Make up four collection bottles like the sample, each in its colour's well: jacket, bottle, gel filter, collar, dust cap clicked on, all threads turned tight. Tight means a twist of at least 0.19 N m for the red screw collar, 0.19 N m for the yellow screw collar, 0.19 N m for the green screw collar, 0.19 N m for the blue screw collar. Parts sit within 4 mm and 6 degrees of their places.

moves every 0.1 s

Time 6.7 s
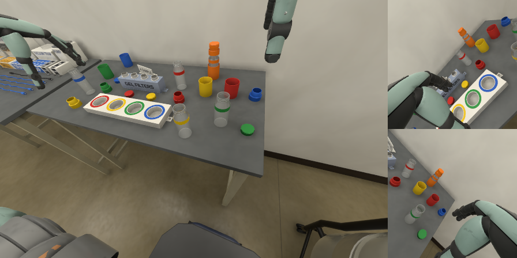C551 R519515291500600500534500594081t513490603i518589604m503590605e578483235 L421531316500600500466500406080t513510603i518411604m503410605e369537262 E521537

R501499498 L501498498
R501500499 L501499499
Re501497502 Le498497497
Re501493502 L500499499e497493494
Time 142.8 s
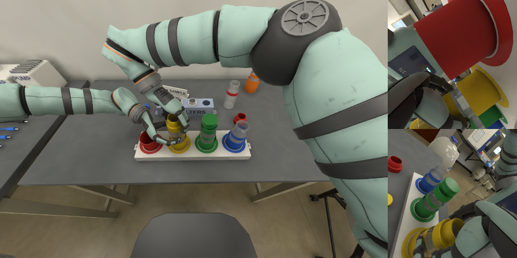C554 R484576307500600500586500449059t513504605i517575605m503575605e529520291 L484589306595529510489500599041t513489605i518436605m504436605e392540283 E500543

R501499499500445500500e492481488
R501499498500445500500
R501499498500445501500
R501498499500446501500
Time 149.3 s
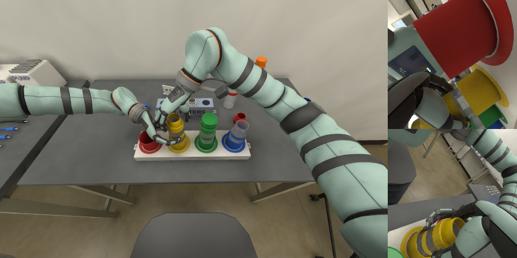C554 R484577306500600500415500447059t513503605i518575605m504575605e564563299 L483589306595529510489500599041t513490605i518436605m504436605e391540283 E500543

R500499499500446500500
R500498499500445500500
R500498499501445501500
R501498499501446501500
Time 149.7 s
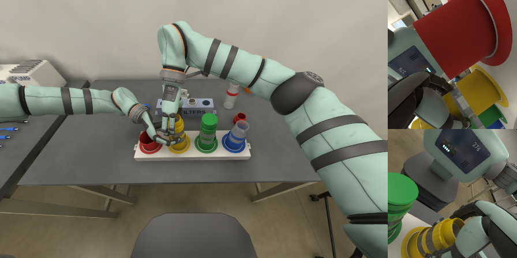C554 R484578306500600500483500401059t513503605i518575605m504575605e550544301 L483589306595529510489500599041t513490605i518436605m504436605e391540283 E500543

R501498499501446501500
R500498499501446501500
R500498499501445500500 Lt503466490i500520495
R501499499501445500500
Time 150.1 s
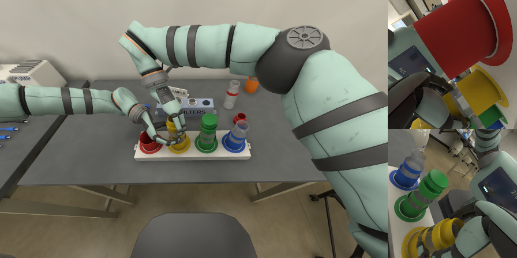C554 R484577307500600500561500421059t513503605i518575605m504575605e533525294 L484589306595529510489500599041t513489605i518436605m504436605e391540283 E500543

R501499499500445500500
R501499499500445500500e488479486
R501499498501445500500
R501499498500445500500
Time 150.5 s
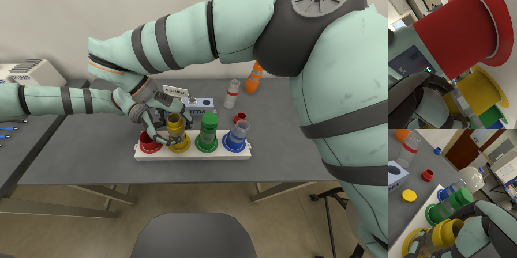C554 R484577307500600500600500493059t513503605i518575605m504575605e527513287 L484589305595529510489500599041t513489605i519436605m504435605e392540283 E500543

R501498498500446500500
R500499498500447501500e521488502
R500499498500446501500
R501498499500446500500
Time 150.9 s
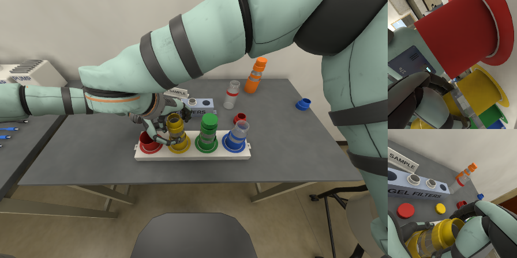C554 R484578307500600500571500570059t513503605i518575605m504575605e536507287 L484589306595529510489500599041t513489605i519436605m504435605e392540283 E500543

R501498499500447500500
R501499498500447501500e543504509
R501499498500447501500
R502498498499447501500
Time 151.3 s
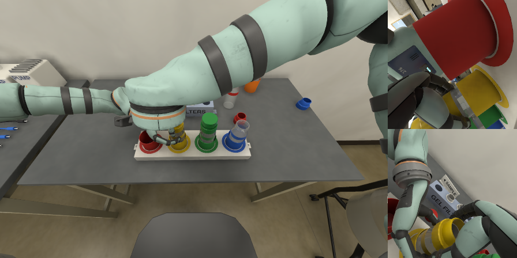C554 R483577306500600500495500600059t513503605i518575605m504575605e554506290 L484589306595529510489500599041t513489605i519436605m504435605e391540283 E500543

R502498499499446500500
R501499499500447500500t500502500i500498500m500498500
R501499499499455501500t500505500i500495500m500495500
R501498500499465501500i500495500m500495500
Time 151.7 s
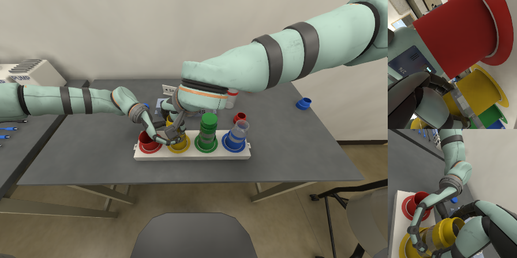C554 R483577305501600501431500573057t513504605i518574605m504574605e573514292 L483589306595529510489500599041t513489605i519436605m504435605e391540283 E500543

R501498501499480501500t500505500i500495500m500495500 Lt504467490m499512496
Rt500504500i500495500m500495500
Rt500504500i500495500m500495500
Rt500499500i500499500m500499500
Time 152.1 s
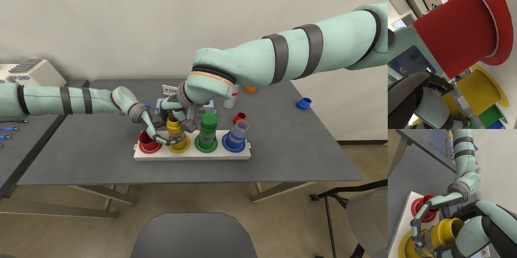C554 R484577306500600500415500553046t513509605i518568605m504567605e576516292 L483589305595529510489500599041t514489604i519436605m503436605e391540283 E500543

Rt500509499i500495499m500498499
Rt501520497i500488498m500494498
Rt502528494i499483497m500491498
hold
R500499499500508500500t503528494i499481497m500489498
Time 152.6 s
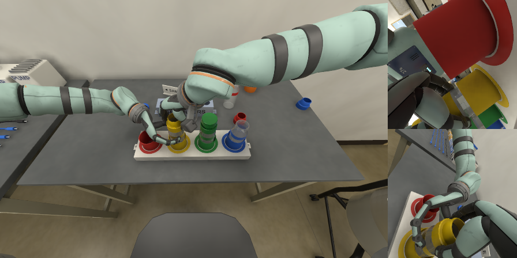C554 R484577306500600500415500553043t512512604i518567605m503567605e576516292 L483589306595529510489500599041t514489604i519436605m503436605e391540283 E500543

R500499499500526500500
R500499499500541500500t503528493
R499499499501550500500
R499499499501554499500
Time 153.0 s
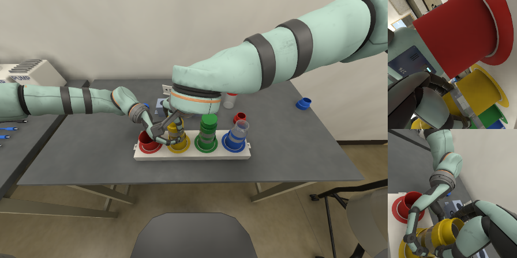C554 R483577306500600499457501590042t512512604i518566606m503566605e565510291 L483589306595529510489500599041t514489604i519436605m503436605e391540283 E500543

R500499500501555499500
R501499500501556500500e450493494
R501499500501556500500
R501499499500555499500
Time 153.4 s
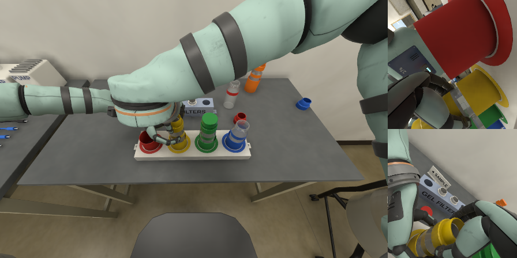C554 R483577307499600500539501592042t512512605i518566606m503566605e544505289 L484589306595529510489500599041t514490604i519436605m503436605e391540283 E500543

R502499499500555499500
R502499499501555500500
R501499499501555500500e475518501
R502499499500554500500
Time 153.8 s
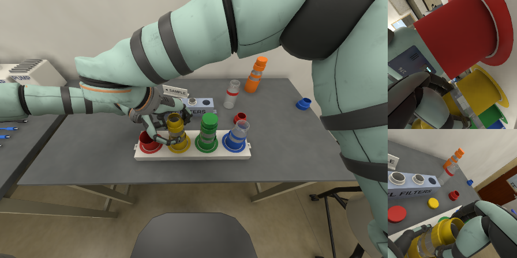C554 R484577307500600500595500531042t512512605i518566606m503566605e530510287 L484589306595529510489500599041t514490604i519436605m503436605e392540283 E500543

R502499499500553500500
R502499499500554500500
R502499499500554500500
R502499499500554500500 Lt502467490i498521495m501512497
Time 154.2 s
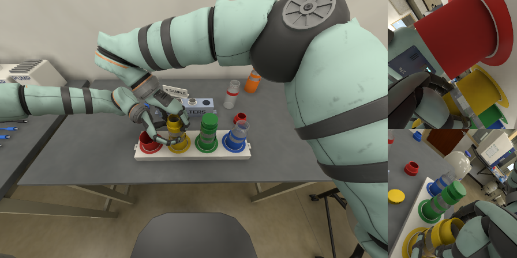C554 R484577307500600500586500449042t512512605i518566606m503566605e528519290 L484589306595529510489500599041t514490604i519436605m503436605e392540283 E500543

R502499499500554500500e524534520
R502499499500552500500
R502500498500549500500
R502499498501546500500
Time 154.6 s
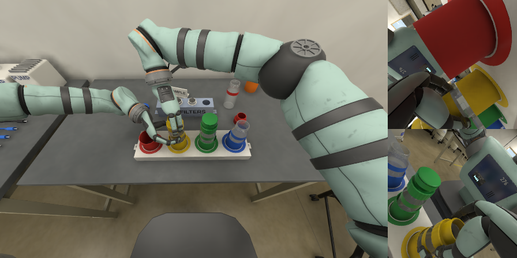C554 R484577306501600499524499403042t511512604i518566606m503566605e540534298 L484589305595529510490500599041t513490604i517436605m503436605e391540283 E500543

R502499498501543501500t506528493i499481496
R501499498501541501500
R501499499500538500500e526535502
R501499499500530500500t511528493i498482496m500488497
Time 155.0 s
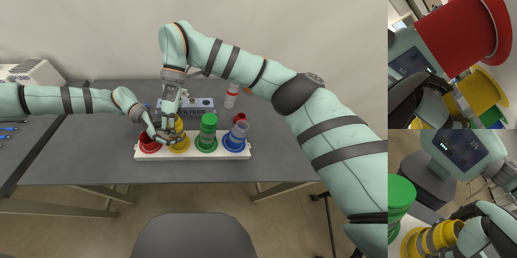C554 R484577306501600499463500407041t507513604i519565605m504568606e554549301 L483589305595529509490500600041t512490604i517436605m503437605e391540283 E500543

R501499500501520501500
R501499499500494500500t516527493m499487497 L501499499500500500500i500519496m501510497
hold
hold
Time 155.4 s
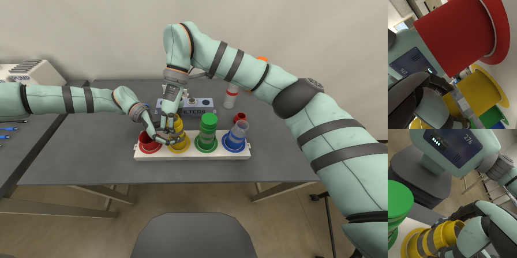C554 R484577306501600499460499408041t509512604i519564605m504568606e555550301 L483589305595529508492500600041t512490604i518437605m504437605e392540283 E500543

hold
Rt514528493
Rt509519497i498489498m500492498 Lt502477496i499513498m500506498
R501498499t502504500i499497500m500498500 L500498499t500494500i500503500m500502500
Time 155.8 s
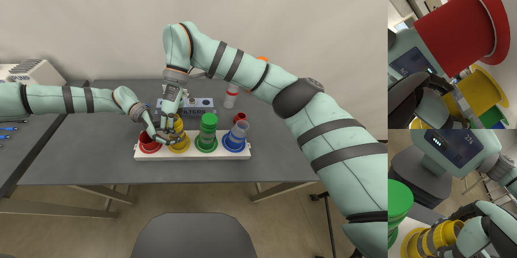C554 R484577306501600499460499408041t509512604i519565605m504567606e555550301 L483589305595529508492501600041t512491604i518436605m504437605e392540284 E500543

R500497499t500499500i500501500m500501500 L499498499t500501500i500499500m500499500
Rt500499500i500501500m500501500 Lt500501500i500499500m500499500
R501498499t500499500i500502500m500502500 Lt500501500i500498500m500498500
Rt500498500i500503500m500502500 Li500498500m500498500
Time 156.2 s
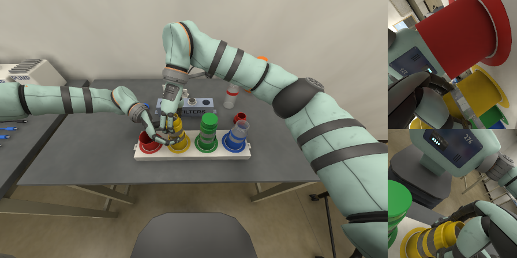C554 R484577306501600499459499409046t509510604i519566606m504570606e555550301 L483589305595529509491501600047t512494604i518434605m504435605e391540283 E500543

Rt501493500i500507500m500507500 L500498499t500504499i500494500m500493500
R501497499t503493500i500507500m500507500 L499498499t500507500i500488500m500488500
R501493499t503495500i499505500m500504500 L495497498t500505500i500491500
R502484498t503499500m500500499 L487494497t500502500i499496500m500495500
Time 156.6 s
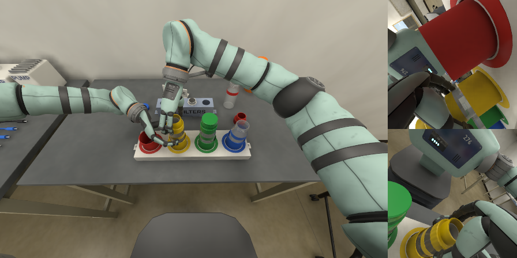C554 R484576306501600499459499409059t511504604i518574606m504576606e555549301 L482588305595529509490500600063t512500604i518424606m504424605e390540282 E500543

R504476497500497500500t502505500i499497499m500496499 L481492497t501499500
R509471495500492500500t501506500i500496500m500495500 L478491497
R517470492500487500500t500506500i500495500m500495500 L480490498500502500500t500495500i500503500m499504500
R525475490500480500500t500504500i500496500m500495500 L487486502500507501500t500494500i500504500m499505500
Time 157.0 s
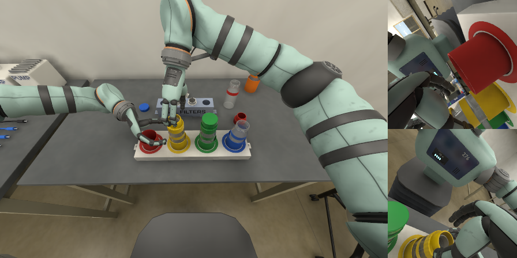C554 R487566305501600499467500406051t513508604i518571605m504572605e556540301 L473586305595529509491500600063t513499604i517424606m504423605e385537277 E500543

R531483489500474500500t500505500i500497500m500499500 L495479508501513503500m500505500
R534490490500472500500t501500500i500499500m500499500 L502468516501523508500i501500500m500501500
R534496491500472500500t500503500i500497500m500498500 L506461521502529514500t500491500i500504500m500503500e550479534
R534499492500471500500t500499500i500499500 L509466520505528520500t500499500i500502500m500501500e559474532
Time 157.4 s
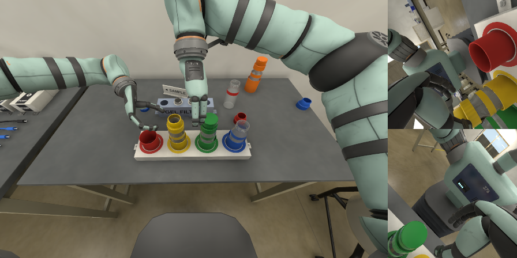C554 R502560301500600500510500401044t513511604i518567605m504569605e563528299 L471573310589540479523499597051t513492604i518427606m503428605e398531286 E500543

R534499492500471500500i500501500 L510475517509527523500e564473526
R533498492500472500500t500499500i500501500e512464486 L510485516512527524500
R533499494500471499500e512461482 L510492515514526523500
R533499497500471499500e510466482 L511495514517526521500
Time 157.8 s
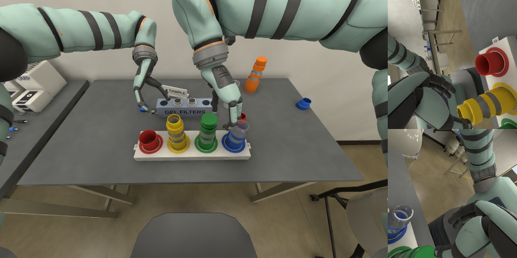C554 R516560298500600500552500415044t513511604i518567605m504567605e569514293 L473567318556572458560500580050t513492604i518429606m503429605e425519294 E500543

R532498498500472500500e511471482 L511496514519527520500
R532498499500472500500 L510497513521527518500
R531499500500471499500 L510497513522528515500
R530499502500471499500 L509498513523529513500
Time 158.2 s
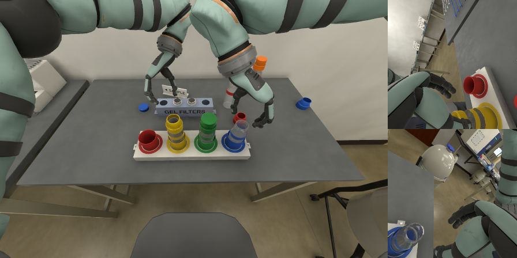C554 R530560298500600500584500445044t513511604i518567605m504567605e575502284 L476567325518593469587500549051t513492604i518429606m503429605e446510291 E500543

R530498504500472500500 L509499513524529510500
R530498505501472500500 L511499515521531505500
R530499506501471500500 L512499517517533502500
R530499507500471499500 L513499518511535500500
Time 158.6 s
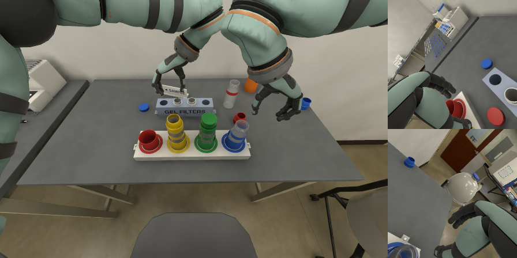C554 R543560301500600500598500480044t513511604i518567605m504567605e585497275 L480567332501600493599500510051t513492604i518429606m503429605e449506289 E500543

R529498509500472499500 L515499519505537499500
R529498511501472500500 L516499520502538500500
R529499512501472500500e534509479 L517499521500538500500
R529499512500472500500e535514478 L520499520500538499500
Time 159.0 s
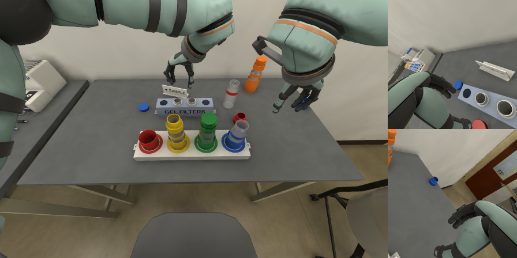C554 R558560306500600500596500529044t513511604i518567605m504567605e598497265 L488567343500600500586500449051t513492604i518429606m503429605e448506289 E500543

R529498514500472500500e534516476 L522500520500538499500
R529498515501472499500 L524500519500538500500
R526498515501474499500 L526499519501538499500
R521499512501479500500 L529499519500538499500
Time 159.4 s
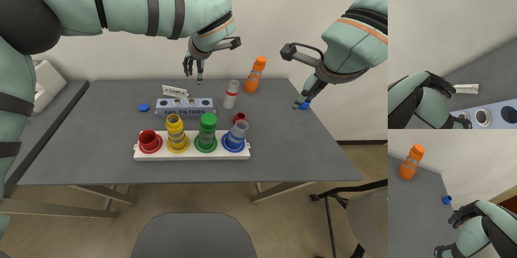C554 R571560313500600500575500566044t513511604i518567605m504567605e613505254 L499567352499600500544500410051t513492604i518429606m503429605e446510292 E500543

R515499509501485500500 L531500519500537499500e500523510
R507498505500492500500 L534503517500536499500
R501498502500497500500 L531505515501532499500
L521508509501521499500
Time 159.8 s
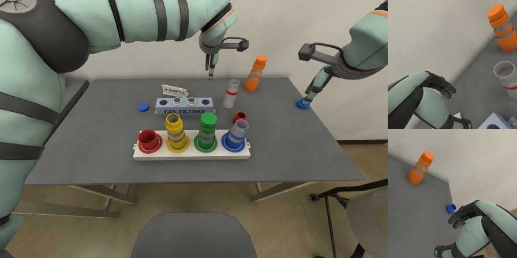C554 R575559316500600500564500577044t513511604i518567605m504567605e617509249 L514567360499600500493500400051t513492604i518429606m503429605e449518295 E500543

R499498498 L512509503500511499500
L505505500500505499500
hold
hold
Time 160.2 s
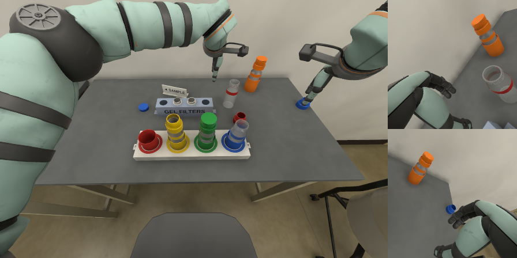C554 R575559316500600500564500577044t513511604i518567605m504567605e617509249 L517570361500600500483500402051t513492604i518429606m503429605e450522296 E500543

hold
hold
L498499499
R498498499 L497499499
L497498499
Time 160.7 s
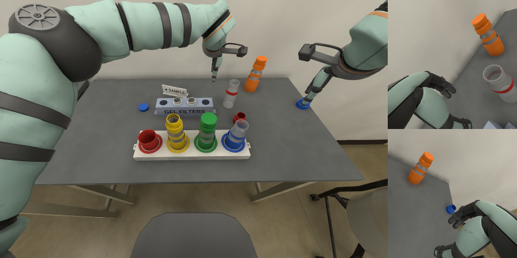C554 R575559316500600500564500577044t513511604i518567605m504567605e617509249 L517571361500600500483500402051t513492604i518429606m503429605e450522296 E500543

hold
hold
hold
B500496500
B500483500
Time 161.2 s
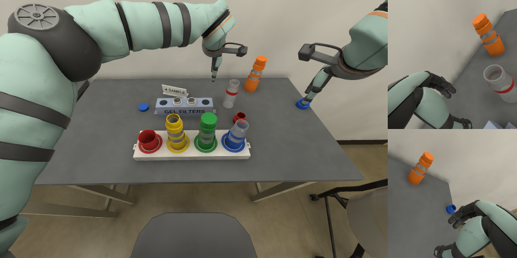C554 R575559316500600500564500577044t513511604i518567605m504567605e618509249 L517570361500600500483500402051t513492604i518429606m503429605e451522296 E500543

B500468500
B500457500
B500454499
B500459499
